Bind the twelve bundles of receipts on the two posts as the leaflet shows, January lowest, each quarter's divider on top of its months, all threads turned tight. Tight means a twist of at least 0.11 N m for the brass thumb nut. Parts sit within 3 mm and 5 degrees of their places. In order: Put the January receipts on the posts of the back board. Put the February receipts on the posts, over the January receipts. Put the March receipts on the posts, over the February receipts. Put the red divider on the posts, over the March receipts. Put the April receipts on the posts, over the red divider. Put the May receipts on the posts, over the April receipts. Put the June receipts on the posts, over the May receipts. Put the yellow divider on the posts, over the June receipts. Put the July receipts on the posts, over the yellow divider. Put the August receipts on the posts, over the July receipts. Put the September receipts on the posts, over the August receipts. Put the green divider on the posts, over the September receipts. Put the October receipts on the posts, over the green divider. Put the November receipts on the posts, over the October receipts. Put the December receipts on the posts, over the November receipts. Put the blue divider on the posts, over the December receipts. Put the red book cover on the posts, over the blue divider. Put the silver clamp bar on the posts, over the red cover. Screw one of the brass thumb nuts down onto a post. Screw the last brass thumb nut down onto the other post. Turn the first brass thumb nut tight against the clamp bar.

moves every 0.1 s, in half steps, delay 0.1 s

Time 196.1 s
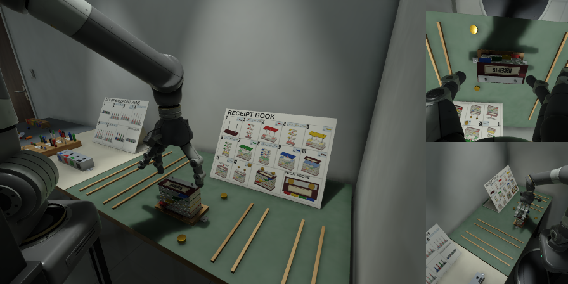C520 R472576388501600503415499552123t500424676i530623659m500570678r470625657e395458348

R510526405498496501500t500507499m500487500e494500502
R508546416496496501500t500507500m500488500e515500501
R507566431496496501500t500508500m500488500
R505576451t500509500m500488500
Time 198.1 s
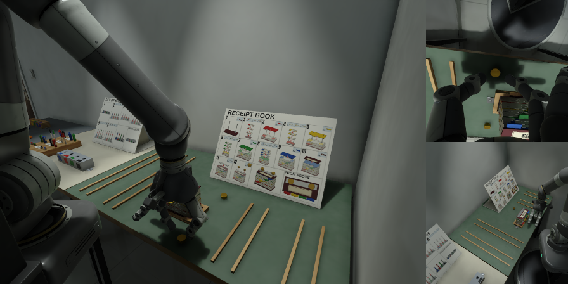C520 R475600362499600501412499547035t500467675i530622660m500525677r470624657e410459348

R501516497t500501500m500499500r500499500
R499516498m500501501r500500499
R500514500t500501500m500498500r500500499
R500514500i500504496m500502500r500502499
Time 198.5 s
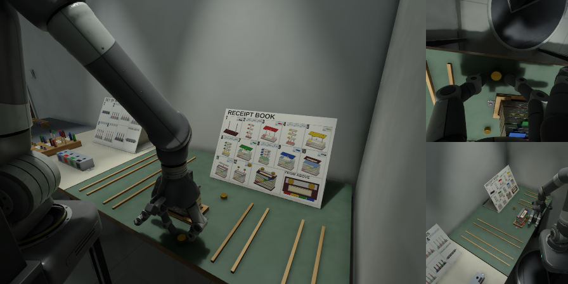C520 R475604362499600501412498547034t500469675i530621660m500526678r470623658e413459348

R500512500
R500510500i500505496m500502500
hold
Ri500503497
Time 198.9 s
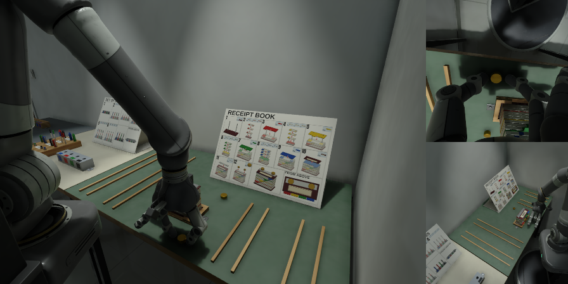C520 R475606362499600501412498547034t500470675i530623658m500527678r470625657e416460349

Rm500499500
Rt500509500m500491500
Rt500501500i500499501m500498500
Ri500500501
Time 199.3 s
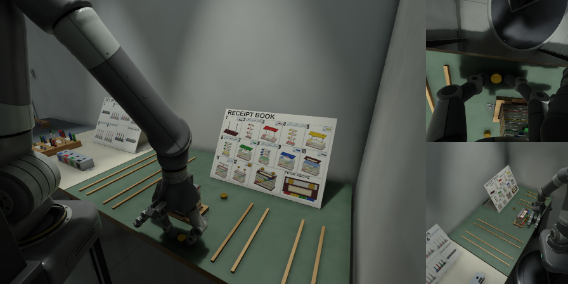C520 R475606362499600501412499547027t500473675i530625657m500524678r470624657e416460349

Rt500504500m500496500
Rt500504500m500496500
hold
Rt500504500i500501499m500496500
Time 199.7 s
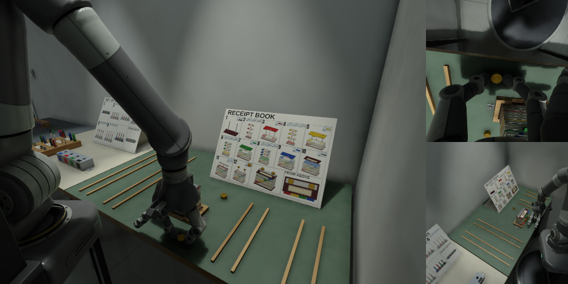C520 R475606362499600501412499547022t500476675i530624658m500521678r470624657e416460349

Rt500501500i500501499m500497499
Rt500503499i500499501m500493498r500498502
Rt500506498i500495505m500489496r500493506
Ri500491507r500490508
Rt500508497i500491507m500489496r500491507
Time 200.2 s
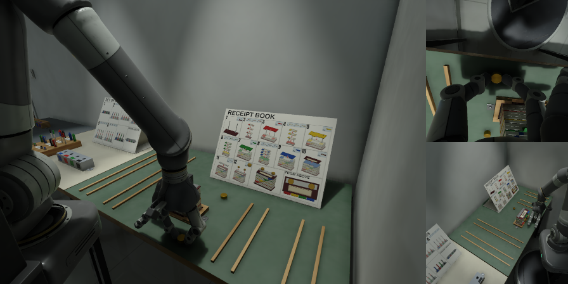C520 R475606362499600501412499547019t500476676i530621660m500519678r470622659e416460349

Ri500492506r500492506
Ri500492505r500492505
Rt500507498i500492505r500492505
R500490500500498500500i500493505r500492505
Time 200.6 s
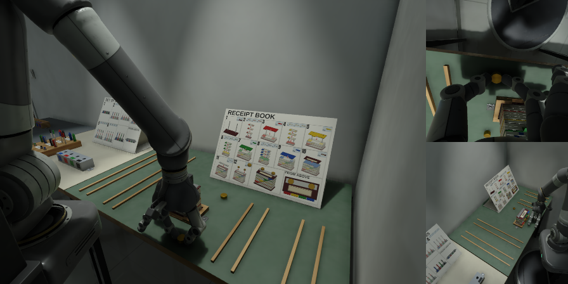C520 R475606362499600501412499547018t500477675i530611668m500519678r470611668e416460349

R501478502500496500500i500492505r500492505
R497456510500488500500i500495503r500493504
R495434521500474500500i500501499r500496502
R490418538500462500500i500501499
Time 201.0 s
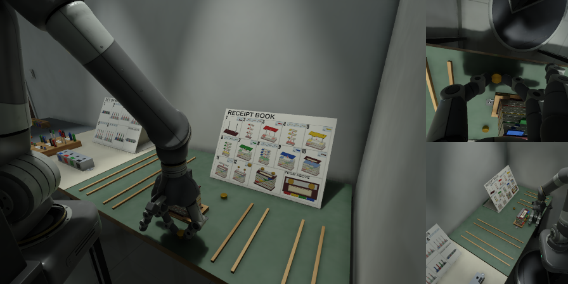C520 R475601363499600501410499543018t500477675i530601674m500519678r470601674e410459348

R487412552499458503500i500499500r500498501
R488432547499466503500
R491466533501478502500i500497502r500498501
R494484524501486502500i500496502
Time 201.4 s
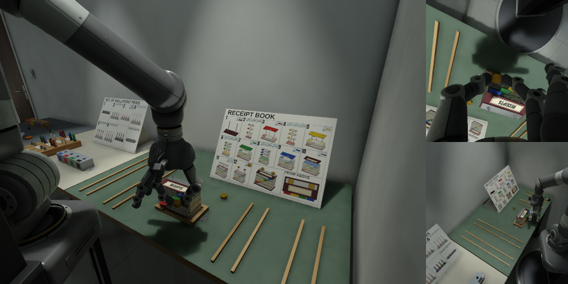C520 R473584372499600500401499516018t500477675i530601674m500519678r470599675e396458347

R494486524500488500500
R494486524500488500500i500499500r500499500
R495486521501488502500i500499500e500500489
R495486521501488502500e503500480
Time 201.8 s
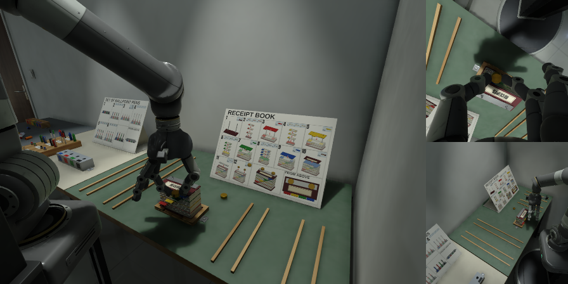C520 R471580377499600500400499505018t500477675i530597676m500519678r470597676e394458347

R495484521500486500500i500497501r500498501e503500480
R493486526500486500500e505498483
R492490531500486500500e508500488
R491492533500486500500e509500490
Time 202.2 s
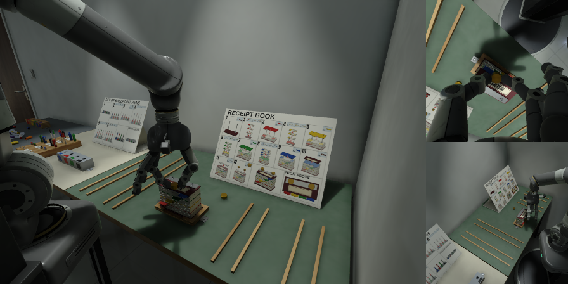C520 R470577382499600500400499495018t500477675i530595676m500519678r470596676e395458343

R491492533500486500500e512500491
R491492533503484501500e514500491
R493492532503484501500e514500493
R492492531500486500500e516500492
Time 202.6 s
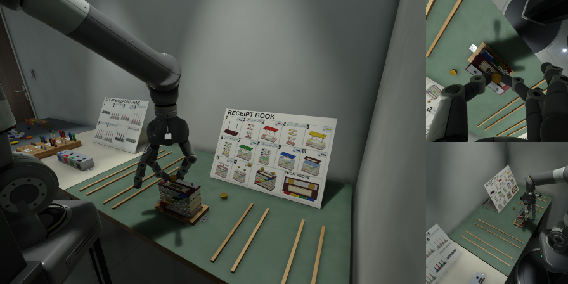C520 R468575390498600500401498483018t500477675i530595676m500519678r470595676e398458341

R493494526500486500500e516502490
R494496524500486500500e516502490
R494496524500488500500e518502491
R494496524502488499500e518502491
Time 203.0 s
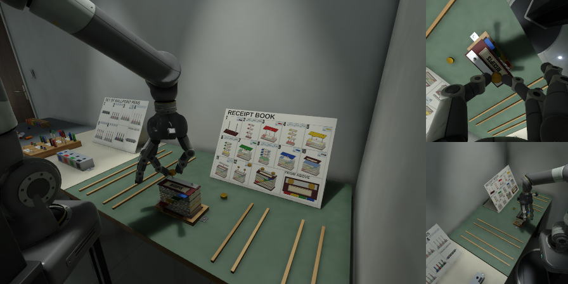C520 R466574396499600499404498472018t500477675i530595676m500519678r470595676e402458339

R495496521502488499500e518502491
R495496521500488500500e521502492
R495498521500486500500e526504488
R494500517500484500500e529504485
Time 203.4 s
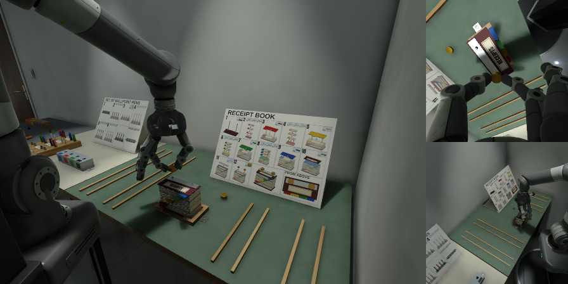C520 R465573401499600500407499463018t500477675i530595676m500519678r470595676e406459337

R497500510e520502491
hold
hold
hold
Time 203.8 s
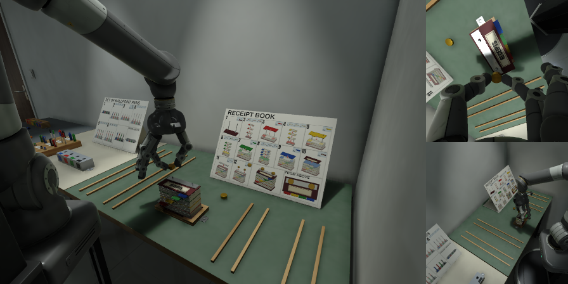C520 R464573404499600499410499457018t500477675i530595676m500519678r470595676e410459336

R499506498
R499514498
R500520500
R500522500e501500515
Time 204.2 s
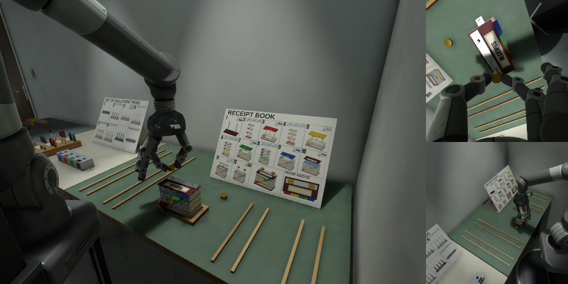C520 R464575403499600499410499457018t500477675i530595676m500519678r470595676e410459336

R500520500e505500507
R500512500e504500505
R500506500e503500501
hold
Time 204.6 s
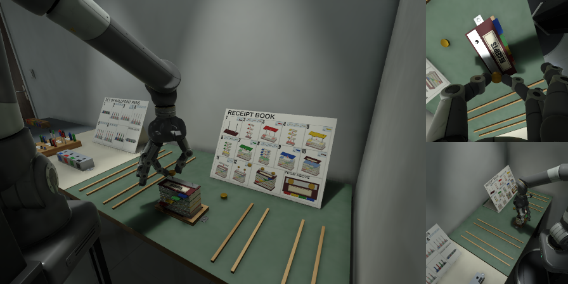C520 R464579403499600499410499457018t500477675i530595676m500519678r470595676e410459339

hold
hold
hold
R500502500
R500506500
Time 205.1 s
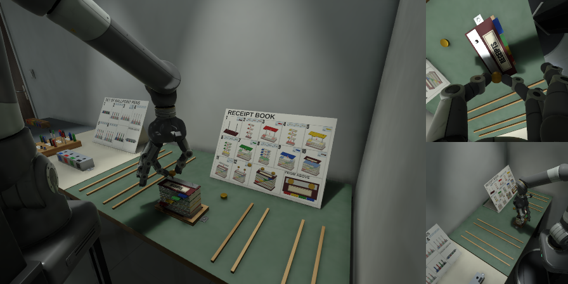C520 R464579403499600499410499457018t500477675i530595676m500519678r470595676e410459339

R500508500
R500508500e503500503
hold
hold
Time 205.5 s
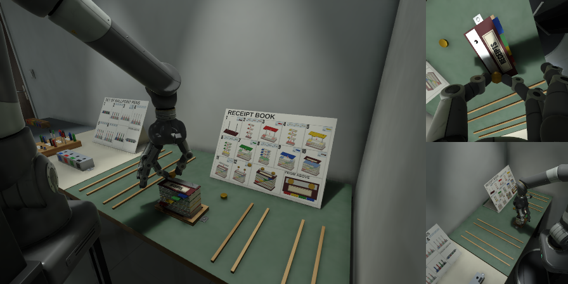C520 R464581403499600499410499457018t500477675i530595676m500519677r470595676e410459341

R500500500500542500500t500508497m500488496
R498500501500584500500t500509497m500487496
R498500501500596500500
R500500500500594500500
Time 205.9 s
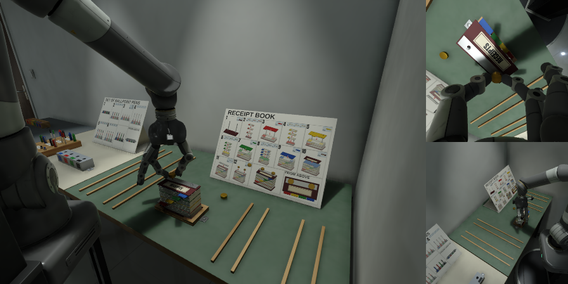C520 R464581403499600500401499488018t500477675i530595676m500518678r470595676e409459342

R500500500500594500500m500487495
R500500500500594500500
R500500500501594502500
R500500500501594502500
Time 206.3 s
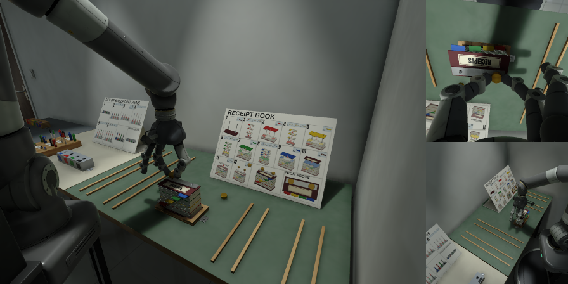C520 R464581404499600501419499558018t500477675i530595676m500518678r470595676e407458343

R500500500500594500500
R498500501500594500500
R500500500500594500500
R500500500500594500500
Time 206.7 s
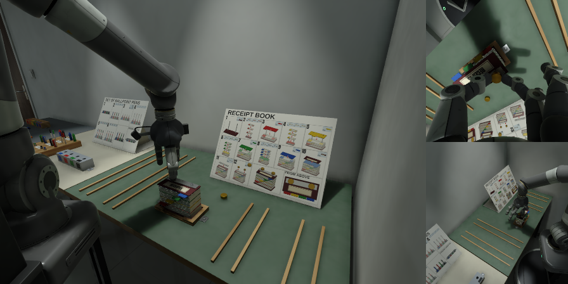C520 R464581404500600502479498598018t500477675i530595676m500518678r470595676e406458344

R500500500500594500500
R500500500500594500500
R500500500500594500500
R500500500500594500500
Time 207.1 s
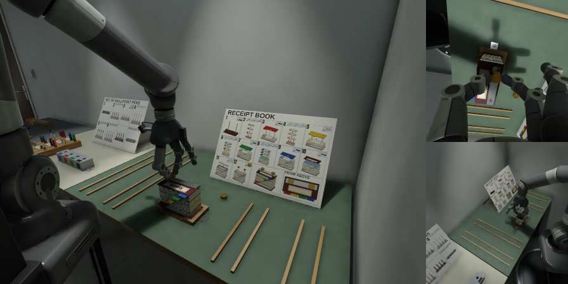C520 R465581404501600501550499586018t500477675i530595676m500518678r470595676e405458344

R500500500502594499500
R500500500502594499500
R500500500500594500500
R500500500500594500500
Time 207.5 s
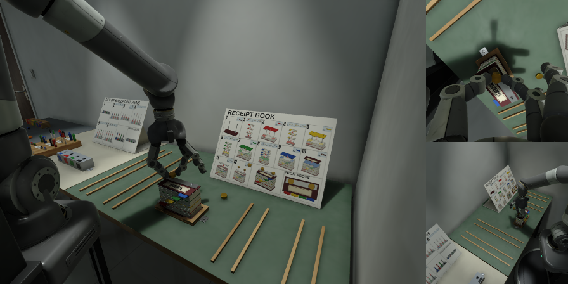C520 R465581403502600501595498530018t500477675i530595676m500518678r470595676e404458345

R500500500500594500500
R498500501500592500500
R500500500500594500500
R500500500502594499500
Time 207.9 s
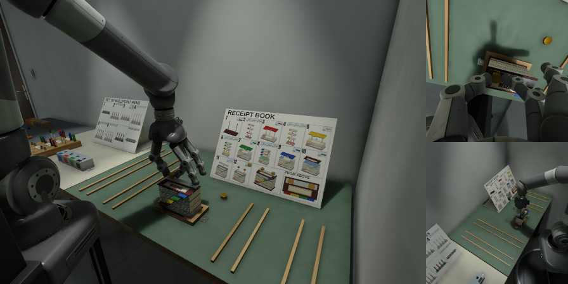C520 R465581403502600499591498458018t500477675i530595676m500519678r470595676e404458346

R500500500502594499500
R500500500500594500500
R500500500500594500500
R500500500500596500500
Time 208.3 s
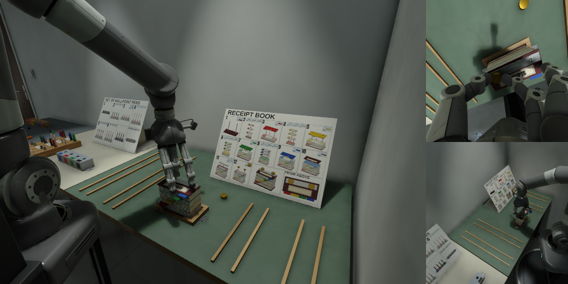C520 R464581403501600499539498408018t500477675i530595676m500519678r470595676e404458347

R500500500500598500500
R500500500500598500500
R500500500500590500500
R500500500500562500500
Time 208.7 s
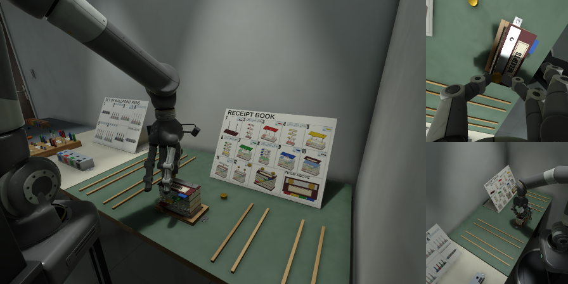C520 R464581403500600498465498406018t500477675i530595676m500519678r470595676e404458348

R500500500500534500500
R500500500500522500500
R500500500500520500500
R500500500500522500500
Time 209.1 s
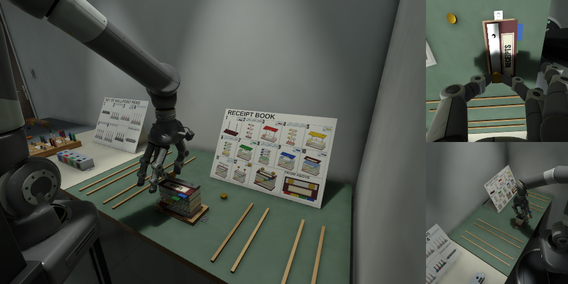C520 R464581403499600499435498424018t500477675i530595676m500519678r470595676e404458348

R500500500500522500500
R500500500500522500500
R500500500500522500500
R500500500500520500500
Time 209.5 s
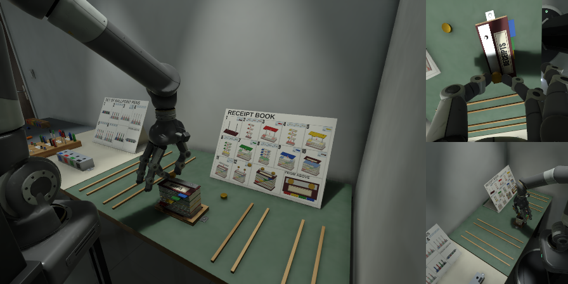C520 R464581403499600499423498437018t500477675i530595676m500519678r470595676e404458348

R500502500500514500500t500507497m500489496
R500500500t500503499m500496499
Rt500499500m500501500
R500498500t500498500m500502500
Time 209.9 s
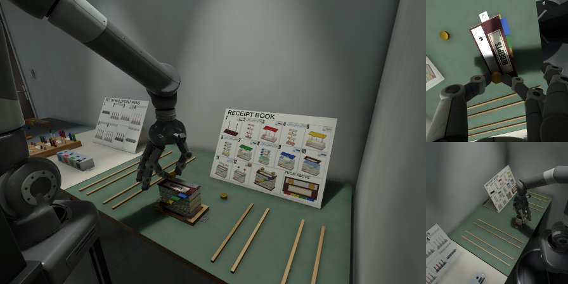C520 R464581403499600499416498445018t500477675i530595676m500519678r470595676e404458348

R500498500500496500500t500497500m500503500
R500498500500464500500t500496500m500503500
R500500500500426500500t500497500
R500500500500408500500t500499500i500513493m500503500r500513493
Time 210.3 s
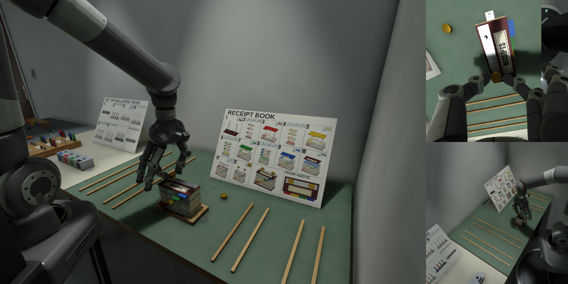C520 R464580403499600499429498430026t500473675i530595676m500522678r470595676e404458348

R500500500500402500500i500520489r500517491
R500500500500402500500i500522486m500502500r500517490
R500500500500402500500t500500501i500517488r500515490
R500500500500402500500i500511491r500511491
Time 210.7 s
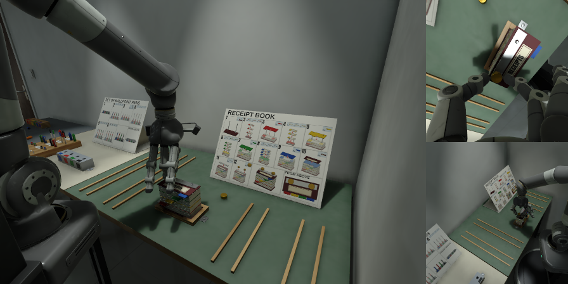C520 R464581403500600498497498400029t500473675i530615665m500525678r470612667e404458348

R500500500500404500500i500507494r500510491
R500500500500406500500r500507494
R500500500500406500500
R500500500500406500500i500501499
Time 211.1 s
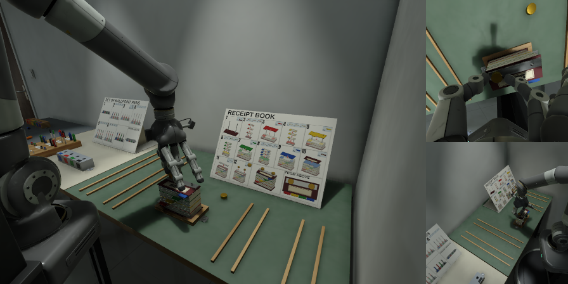C520 R464581403501600499566498425029t500473676i530624657m500525678r470624657e403458347

R500500500500406500500
R500500500500406500500
R500500500500408500500
R500500500500408500500
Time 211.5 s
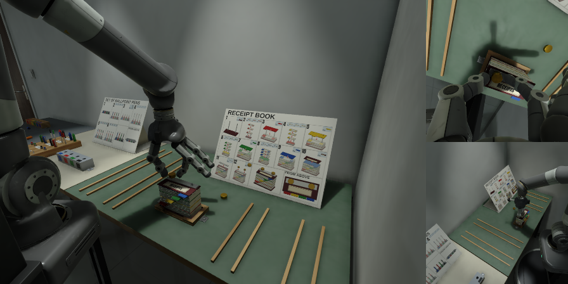C520 R464581403502600500599498490029t500473676i530624657m500525678r470625657e403458346

R500502500500406500500
R500502500498406501500
R500500500498408501500
R500500500500410500500
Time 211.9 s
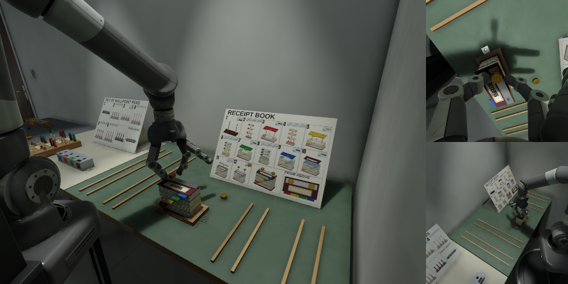C520 R464581404501600501581498559029t500473676i530624657m500525678r470625657e404458345

R500500500500412500500
R500500500500410500500
R500500500500410500500
R502500499500410500500
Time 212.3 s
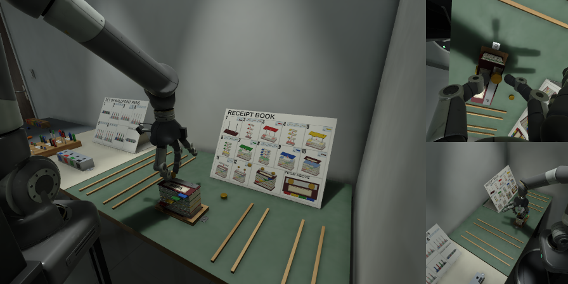C520 R464581404500600502523498597029t500473676i530624657m500525678r470625657e404458345

R502500499500410500500
R500500500500410500500
R498500501500410500500
R500500500500410500500
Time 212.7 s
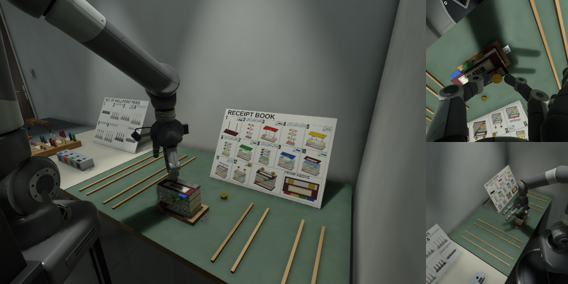C520 R464581404499600502454498589029t500473676i530624657m500525678r470625657e404458346

R502500499500410500500
R500500500500408500500
R500500500500406500500
R500500500499406498500
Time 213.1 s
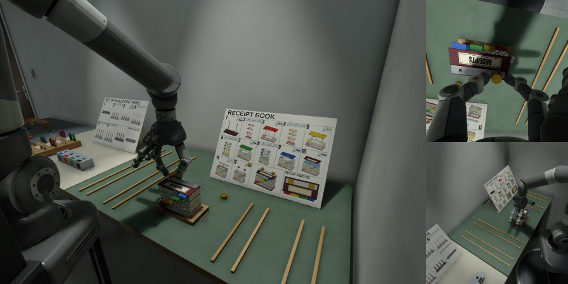C520 R464581403498600501407498536029t500473676i530624657m500525678r470625657e404458347

R500502500499426498500t500506500m500495500
R500500500500460500500
R501500502500482500500t500506500m500495500
R501500502500488500500t500501500m500495500
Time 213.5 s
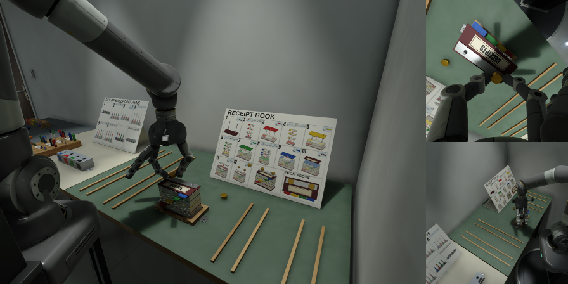C520 R464581403498600500400498491022t500476677i530624657m500521678r470625657e405458347

R498500501500488500500t500504498i500499501m500496498
R498500501500488500500t500507497i500496504m500490496r500496503
R500500500500488500500t500511495i500493506m500486494r500492506
R500500500500488500500t500511496i500492506r500493506
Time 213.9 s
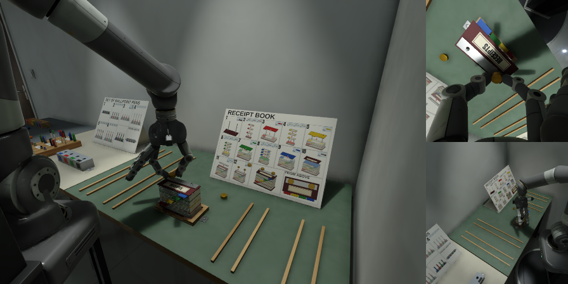C520 R464581403499600500402499481019t500477676i530623659m500520678r470622659e405458347

R500500500500488500500i500492506r500492506
R500498500500488500500i500492506r500492506
R500498500500488500500i500492505r500492506
R500498500500488500500i500492505r500492505e507500491
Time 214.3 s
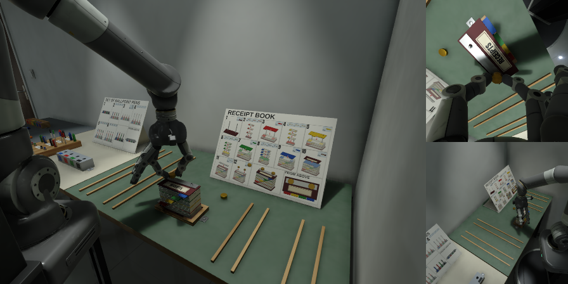C520 R464581404498600500404498472018t500478676i530613666m500519677r470613666e405458348

R500498500500488500500i500492505r500492505e513500484
R500496500500486500500i500492505r500492505e520502473
R500496500500486500500i500492505r500492505e527504464
R500500500500486500500i500491504e533506467
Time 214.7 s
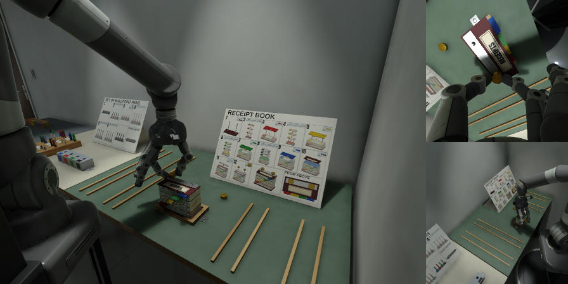C520 R464581403498600499407498462018t500478676i530603672m500519678r470604672e407458345

R500500500500488500500
R500500500500488500500e517502483
R500500500500490500500
hold
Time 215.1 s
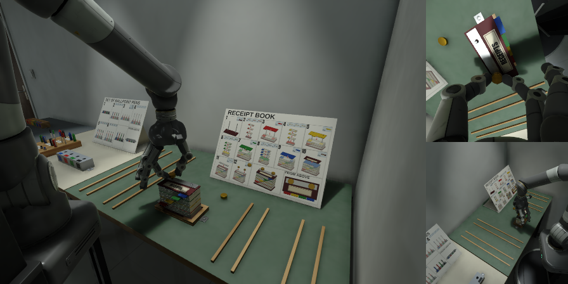C520 R464581403498600499411498454018t500478676i530595676m500519677r470599675e412459339

hold
R500498500500546500500
R500498500500590500500
R498498501500600500500
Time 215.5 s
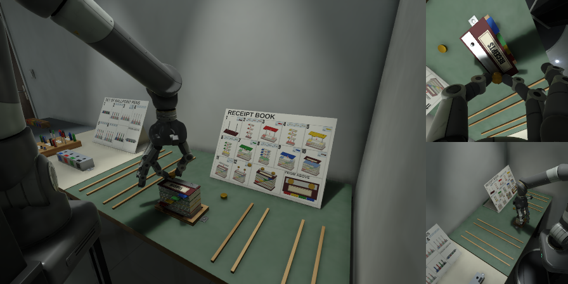C520 R464581403498600500403498476018t500478676i530595675m500519677r470599675e411459340

R498498501500598500500
R498498501500598500500
R498498501500596500500
R500498500500594500500
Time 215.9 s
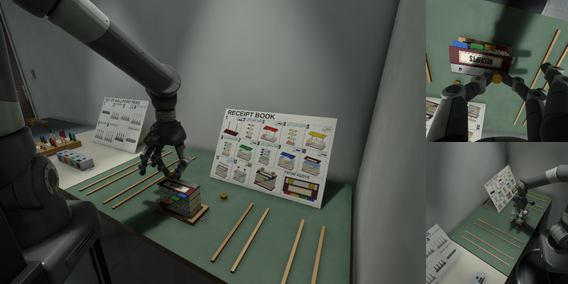C520 R464581404499600501414498550018t500478676i530595675m500519677r470599675e408458343

R500500500500594500500
R500498500500594500500
R500498500500594500500
R500500500500594500500
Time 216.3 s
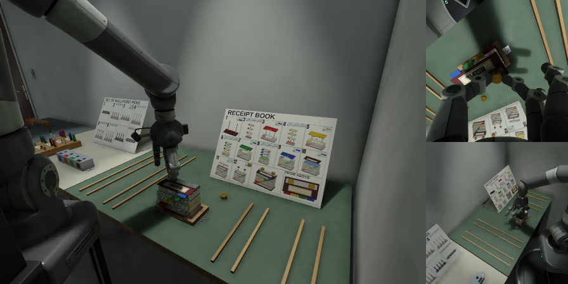C520 R464581404500600502470498595018t500478676i530595675m500519677r470599675e406458343

R498498501501594502500
R498498501501594502500
R500500500500594500500
R500498500500594500500
